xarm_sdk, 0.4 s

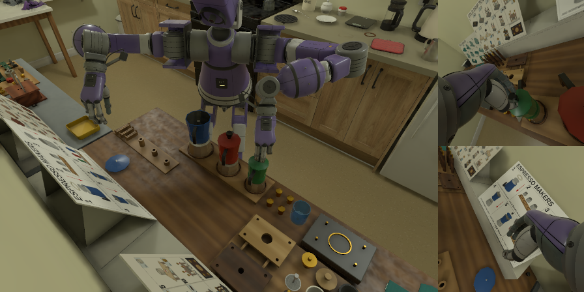R 459 -340 305, 0 0 -100, 100 0 0, 34, tips 15 23 124, 23 72 126, 6 72 125, -10 40 66. L 466 174 189, 0 4 -100, -100 -4 0, 16, tips 15 -31 124, 23 -62 125, 6 -63 125, -10 -40 61. Base. Camera 1099 108 832, -71 -8 -70, -11 99 0
right.set_servo_cartesian([458.5, -339.6, 304.7, -179.8, 0.2, 90.1])
right.set_gripper_position(302)
right.move_thumb(15.1, 22.5, 124.1)
right.move_index(23.3, 71.6, 125.6)
right.move_middle(6.0, 71.7, 125.0)
right.move_ring(-10.0, 40.5, 65.8)
left.set_servo_cartesian([465.6, 173.7, 188.7, 180.0, 2.1, -87.9])
left.set_gripper_position(143)
left.move_thumb(15.2, -31.4, 124.5)
left.move_index(23.3, -62.0, 125.3)
left.move_middle(6.4, -63.1, 124.8)
left.move_ring(-9.9, -40.2, 61.0)
base.move(0.0, 0.0, 0.0)

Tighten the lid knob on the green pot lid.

right.set_servo_cartesian([458.9, -339.7, 304.7, -179.8, 0.2, 90.1])
right.set_gripper_position(303)
right.move_thumb(14.5, 22.0, 124.1)
right.move_index(23.3, 71.5, 125.7)
right.move_middle(6.0, 71.9, 125.2)
right.move_ring(-10.2, 40.6, 65.3)
left.set_servo_cartesian([464.6, 173.5, 186.5, 179.8, 1.4, -134.7])
left.set_gripper_position(11)
left.move_thumb(16.9, -53.0, 117.2)
left.move_index(21.8, -52.4, 122.3)
left.move_middle(6.0, -54.3, 121.1)
left.move_ring(-9.9, -41.3, 57.3)
base.move(0.1, 0.0, 0.0)
